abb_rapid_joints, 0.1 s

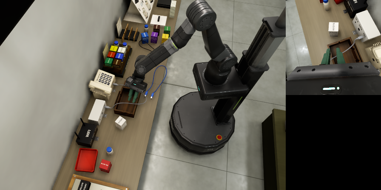R joints -13 39 85 38 36 111, 613 164 128, 32 45 -83, 82 -57 0, 18. Torso joints 465. Base. Camera 627 832 1253, -6 -52 -85, -99 11 0
MoveAbsJ [-13.5,39.1,84.6,38.2,36.2,111.1], vmax, fine, tool0;
g_MoveTo 18.0;
Set_torso [464.6];
Set_base [0.0,0.0,0.0];

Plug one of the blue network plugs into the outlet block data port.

MoveAbsJ [-8.8,36.4,89.1,39.0,39.7,103.0], vmax, fine, tool0;
Set_base [-0.1,0.0,0.0];
